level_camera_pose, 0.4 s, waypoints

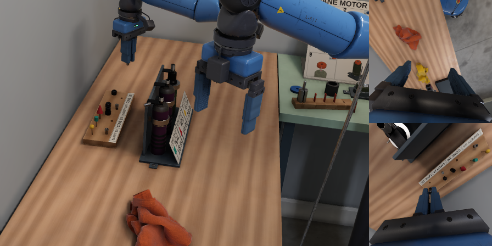R -110 712 1611, 0 100 1, -59 0 -81, 9. L 110 488 894, 0 100 0, 75 0 -66, 94. Base. Camera 881, 4 50 87, 100 -8 0
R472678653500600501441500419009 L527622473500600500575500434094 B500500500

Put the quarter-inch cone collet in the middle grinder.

R494667623498600501478501402000 L528622473500600500575500434094
